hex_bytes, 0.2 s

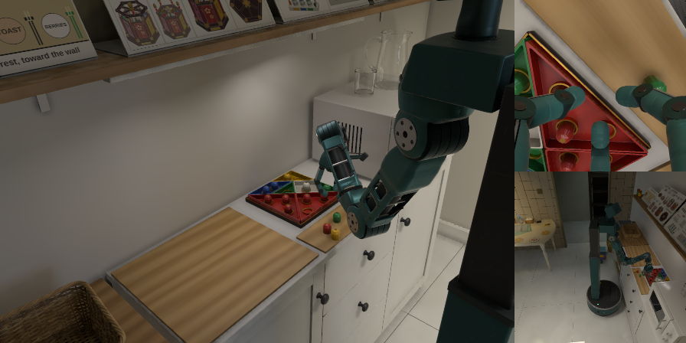R 218 691 1145, 0 100 1, -45 1 -90, 35, tips 0 -25 153, 22 13 152, -22 13 153. Base. Camera 1568, -2 47 88, 100 4 0

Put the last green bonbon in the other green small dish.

90C9E98257F97FA7F9C4D800800800800800800800800800800800800
